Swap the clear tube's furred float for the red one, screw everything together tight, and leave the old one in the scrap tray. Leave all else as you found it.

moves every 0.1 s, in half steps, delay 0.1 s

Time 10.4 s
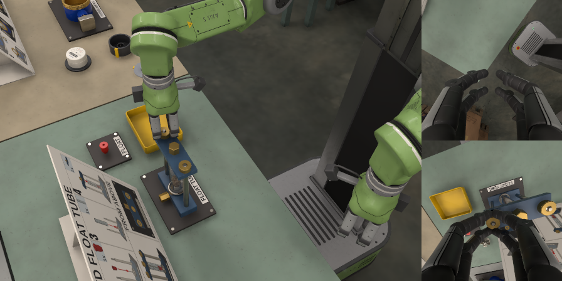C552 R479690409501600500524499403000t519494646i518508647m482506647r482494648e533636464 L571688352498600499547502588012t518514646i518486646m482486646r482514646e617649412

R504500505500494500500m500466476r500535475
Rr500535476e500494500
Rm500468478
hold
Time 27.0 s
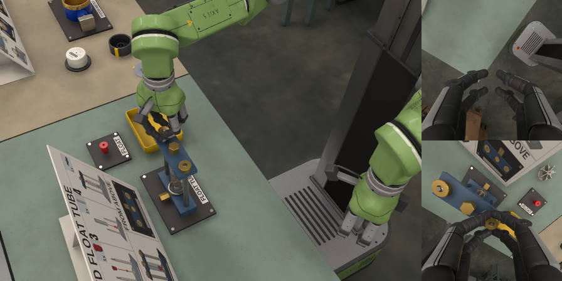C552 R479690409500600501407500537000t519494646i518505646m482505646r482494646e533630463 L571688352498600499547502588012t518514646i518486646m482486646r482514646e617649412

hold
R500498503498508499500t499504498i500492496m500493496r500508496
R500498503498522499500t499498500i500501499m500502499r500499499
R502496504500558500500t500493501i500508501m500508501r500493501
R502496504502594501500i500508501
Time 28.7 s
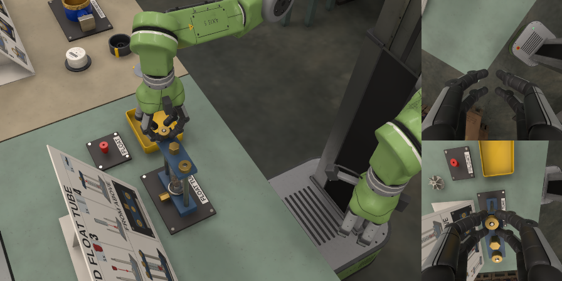C552 R479690409500600500595500530012t519486647i518514647m482513647r482486646e533641463 L571688352498600499547502588012t518514646i518486646m482486646r482514646e617649412

R500498503500618500500
R500500503500618500500
R502498504500618500500
R500498503500618500500
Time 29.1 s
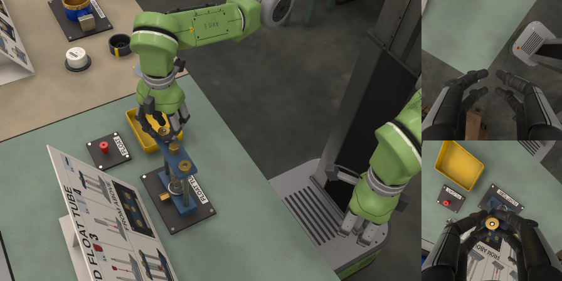C552 R479690409500600500586500449012t519486647i518514647m482513647r482486646e532644462 L571688352498600499547502588012t518514646i518486646m482486646r482514646e617649412

R503500502498618499500
R502498501500618500500
R500498503500618500500
R500498503500618500500
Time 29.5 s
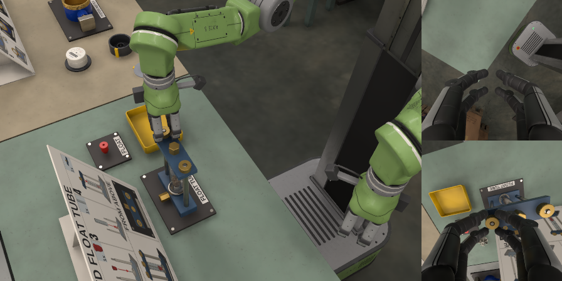C552 R479690409500600500519500402012t519486647i518514647m482513647r482486646e532647462 L571688352498600499547502588012t518514646i518486646m482486646r482514646e617649412

R502500504500618500500
R503498502500618500500
R500498503499618502500
R500500503499618502500
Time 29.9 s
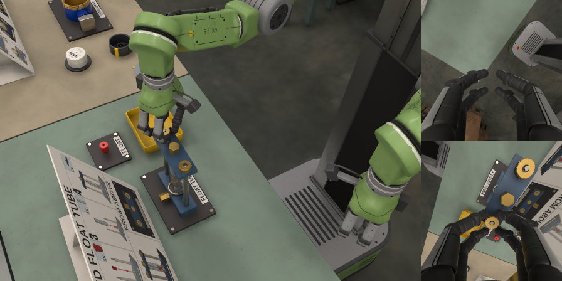C552 R479690409500600501440500420012t519486647i518514647m482513647r482486646e531648461 L571688352498600499547502588012t518514646i518486646m482486646r482514646e617649412

R500500503500620500500
R503502502500612500500
R502500501500572500500
hold
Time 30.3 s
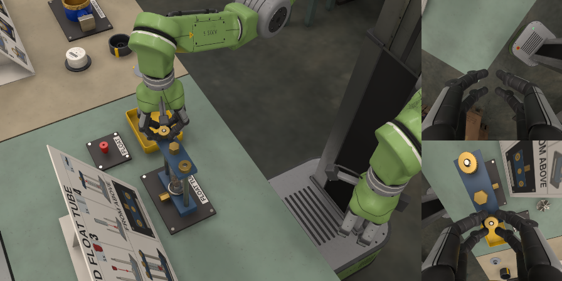C552 R479690409500600501401500489012t519486647i518514647m482513647r482486646e531650461 L571688352498600499547502588012t518514646i518486646m482486646r482514646e617649412

hold
R502498504
Rt500503500i500497500m500497500r500502500
Rt500505500i500495500m500495500r500505500
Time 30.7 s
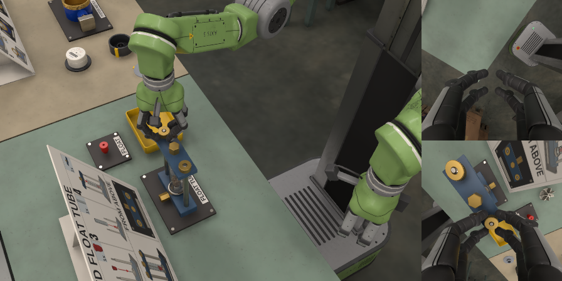C552 R479690409500600501400500502011t519486647i518514647m482513647r482487646e531650461 L571688352498600499547502588012t518514646i518486646m482486646r482514646e617649412

Rt500505500i500495500m500494500
Rt500505500i500495500m500494500r500505500
Rt500505500i500497500m500495500r500505500
Rt500505500i500500499r500505500
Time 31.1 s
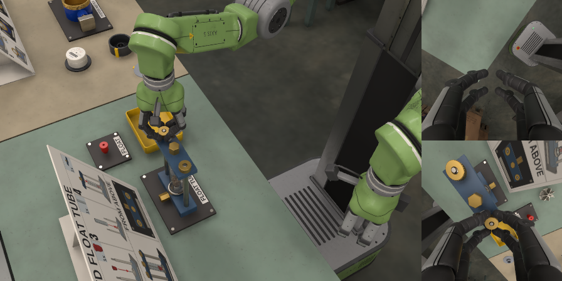C552 R479690409500600501400500501001t519492647i518509647m482507647r482492647e531650461 L571688352498600499547502588012t518514646i518486646m482486646r482514646e617649412

Rt500505498i500492497m500493497r500506498
Rt500508496i500486494m500486494r500512494
Rt499510495i500482493m500483492r500515493
R500498503500494500500m500484492r500515493
R502498504500480500500t499510495i500484493m500484492
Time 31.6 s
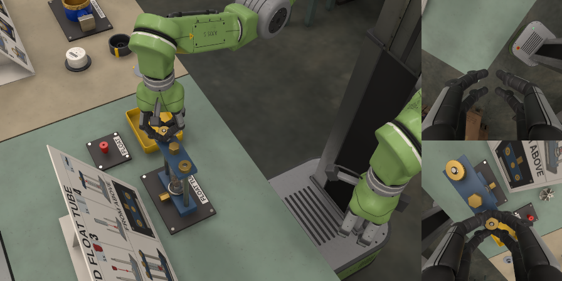C552 R479690409500600501400500501000t519495647i518506646m482505647r482494647e531650461 L571688352498600499547502588012t518514646i518486646m482486646r482514646e617649412

R502496504500442500500t500508496i500488494m500488494r500512494
R502496504498406499500t500508496i500488494m500489494r500512494
R502498504498386499500t500509496i500486493m500487493r500514493
R502498504500382500500t499510495i500483491m500484491r500517491
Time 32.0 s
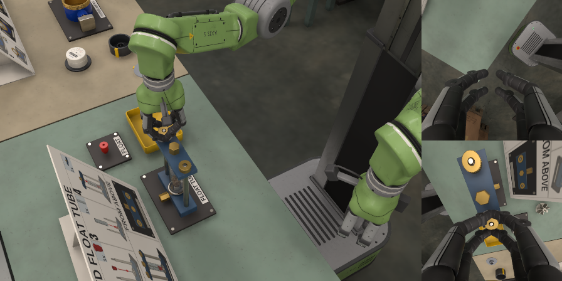C552 R479690409500600501406500465000t519497646i518504646m482502646r482495646e531650461 L571688352498600499547502588012t518514646i518486646m482486646r482514646e617649412

R502496504499380502500t499512494i500481490m500482490r500519490
R502498504500382500500t499511494i500482490m500483491r500518491
R502498504500382500500m500484491r500517491
R502498504500382500500t500510495i500483491m500485492
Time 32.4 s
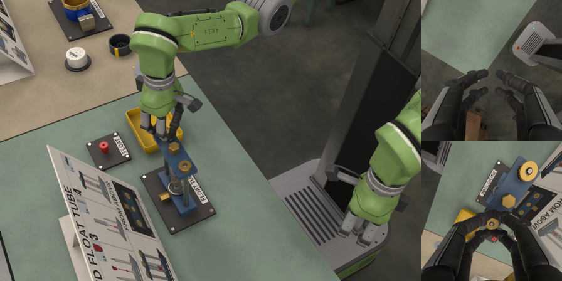C552 R479690409500600500463500407000t519497646i518505646m482502646r482495646e532649462 L571688352498600499547502588012t518514646i518486646m482486646r482514646e617649412

R501498506500380500500i500482491m500485492
R501498506500380500500i500481490m500484491
R502498504500382500500
R502498504500382500500i500481490m500484491
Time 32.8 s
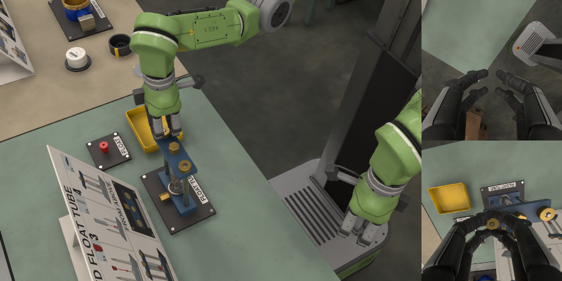C552 R479690409500600500545500411000t519497646i518506647m482502646r482496646e532647462 L571688352498600499547502588012t518514646i518486646m482486646r482514646e617649412

R502498504500382500500
R502498504500382500500t499511494m500484491
R502498504500382500500t499512494i500479489m500483491r500518490
R502498504500382500500r500519490
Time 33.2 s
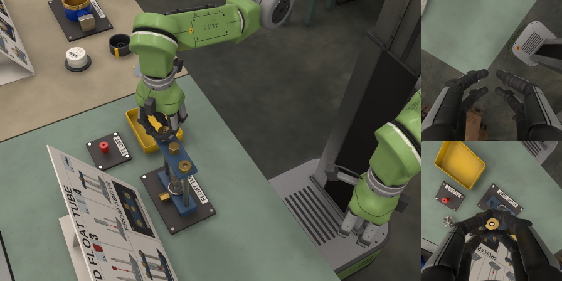C552 R479690409500600500596500473000t519496646i518507647m482502645r482495646e532644462 L571688352498600499547502588012t518514646i518486646m482486646r482514646e617649412

R502498504500382500500
R501498506499382502500
R501498506499380502500m500484491r500518490
R501498506500382500500i500480489
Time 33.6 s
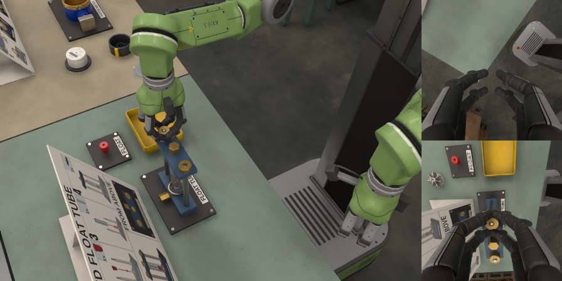C552 R479690409500600500585500553000t519496646i518506647m482502645r482494647e532642463 L571688352498600499547502588012t518514646i518486646m482486646r482514646e617649412

R499498504500382500500
R500498503500382500500r500519490
R500498503500380500500i500479489m500484491r500520490
R500498503500380500500t500513493i500478488m500482490r500521489
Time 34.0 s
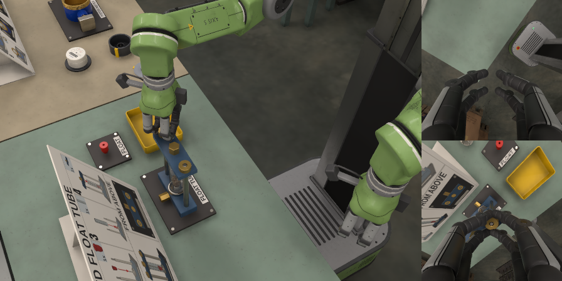C552 R479690409500600500528500596000t519496646i518507647m482501645r482494647e533638463 L571688352498600499547502588012t518514646i518486646m482486646r482514646e617649412

R500498503498382499500t500512494i500479489m500484491r500520490
R502498504498382499500t499513493i500478488m500482490r500521488
R500498503500382500500t499512494i500479489m500485492r500520490
R500498503500388500500
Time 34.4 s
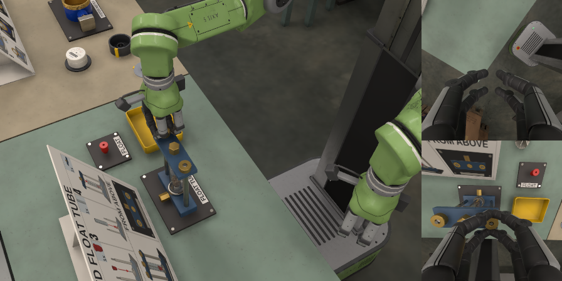C552 R479690409500600500447500585000t519496646i518506647m482501645r482493647e533635463 L571688352498600499547502588012t518514646i518486646m482486646r482514646e617649412

R502498504500428500500t499513493i500478488m500483490r500522488
R502498504500470500500t499511494i500480490m500486492r500519490
Rt499510495i500482491m500488493r500517491
Rt499511494i500480490m500485492r500520490
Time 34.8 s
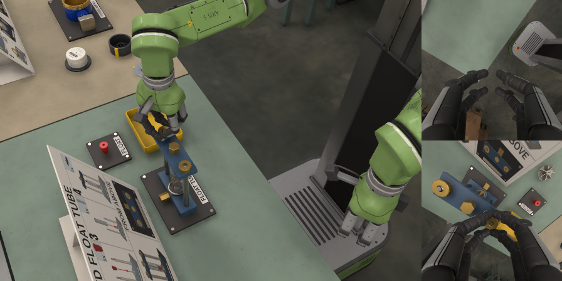C552 R479690409500600501407500537000t519496646i518507647m482501645r482493647e533632463 L571688352498600499547502588012t518514646i518486646m482486646r482514646e617649412

Rt499509495i500484492m500489494r500516492
hold
R502498504500506500500t499507496i500486493m500491495r500513493
R502498504500512500500t500501498i500494496m500499498r500506496
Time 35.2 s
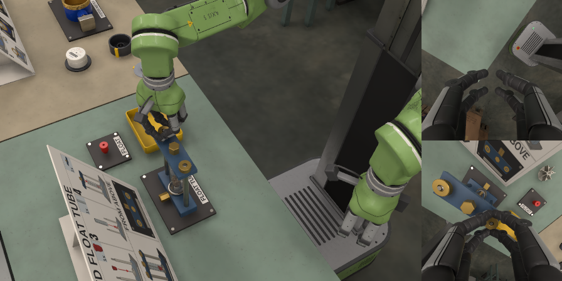C552 R479690409500600501407500536000t519496646i518507647m482501645r482493647e533632463 L571688352498600499547502588012t518514646i518486646m482486646r482514646e617649412

R502498504500538500500t500494500i500504499m500509501r500496499
R502496504499578502500t499491501i500507500m500512502r500493500
R500496503499606502500t499493501m500511502r500491501
R502498504500616500500t500495501i500505500m500507501r500493501
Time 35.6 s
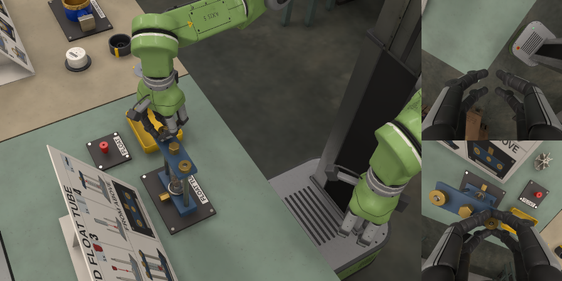C552 R479690409500600501415500553000t519492645i518508646m482505645r482493645e533634463 L571688352498600499547502588012t518514646i518486646m482486646r482514646e617649412

R500498503500618500500t500499500i500502500m500502500r500498500
R502498501500618500500
R502498501500618500500r500501500
R502498501500618500500
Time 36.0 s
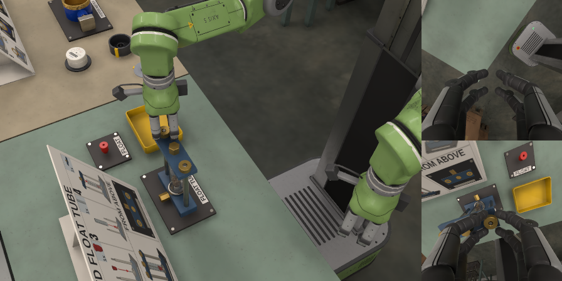C552 R479690409500600500491500600011t518486647i518513646m482514646r482486646e533637463 L571688352498600499547502588012t518514646i518486646m482486646r482514646e617649412

R500500503500620500500
R500500503500618500500
R500498503500618500500
R500496503500618500500
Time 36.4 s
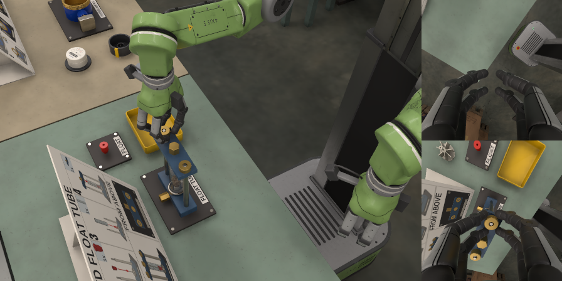C552 R479690409501600500568499573011t518486646i518514647m482514646r482487646e532641463 L571688352498600499547502588012t518514646i518486646m482486646r482514646e617649412

R503498502500618500500
R502500504500618500500
R502500501500618500500
R500498503500618500500
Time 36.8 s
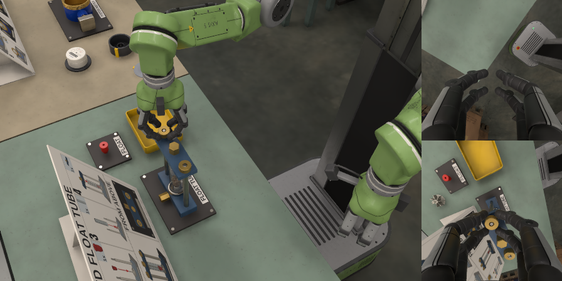C552 R479690409500600500600500498011t518486646i518514647m482514646r482487646e532644463 L571688352498600499547502588012t518514646i518486646m482486646r482514646e617649412

R502498501500618500500
R502498501500618500500
R500498503500618500500
R502498504500618500500
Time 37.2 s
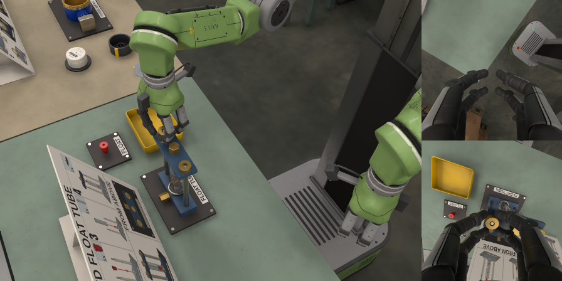C552 R479690409500600500566500425011t518486646i518514647m482514646r482487646e532647462 L571688352498600499547502588012t518514646i518486646m482486646r482514646e617649412

R502498504500618500500
R503500502500618500500
R500498503500618500500
R502498501500618500500
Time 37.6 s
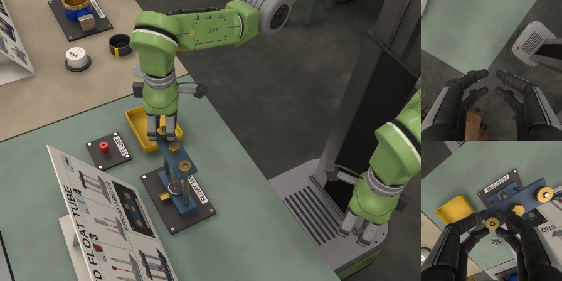C552 R479690409499600500488500401011t518486646i518514647m482514646r482487646e532649462 L571688352498600499547502588012t518514646i518486646m482486646r482514646e617649412

R500498503500618500500
R500498503500620500500
R500498503500618500500
R502500504500618500500
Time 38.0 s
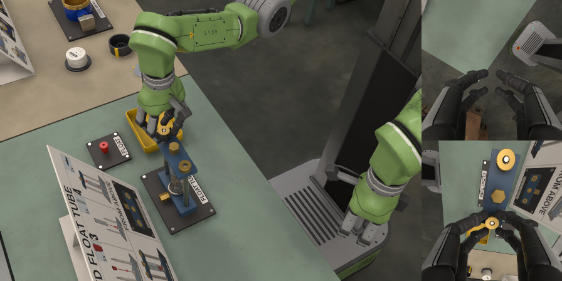C552 R479690409500600501418500442011t518486646i518514647m482514646r482487646e531650461 L571688352498600499547502588012t518514646i518486646m482486646r482514646e617649412

R503500502499592502500
R502500504499550502500
hold
hold
